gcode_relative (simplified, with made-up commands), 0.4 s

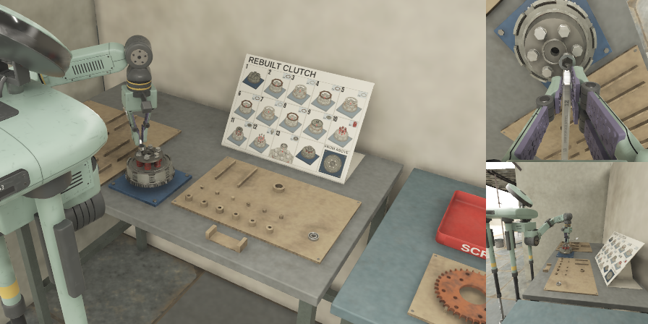R 553 132 133, -3 6 -100, -87 48 5, 10. Base. Camera -301 -855 856, 68 50 -53, 61 -79 3

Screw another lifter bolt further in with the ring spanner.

G91 G1 X-24.3 Y-8.0 Z0.4 A-0.1 B0.1 C48.3 S0.0
